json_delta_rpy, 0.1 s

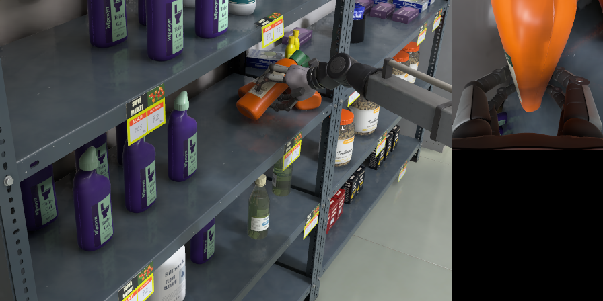R 496 -936 884, 60 -65 -47, -57 7 -82, 45, tips 19 -31 146, 18 29 145, -18 33 146, -18 -27 145. Camera 993 612 1617, -21 -84 -49, -97 23 3

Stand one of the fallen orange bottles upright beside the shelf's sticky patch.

{"arm": {"position": {"x": 13.6, "y": 4.1, "z": 4.5}, "rotation": {"roll": -3.7, "pitch": 2.6, "yaw": 2.0}, "grip": 0.24}}
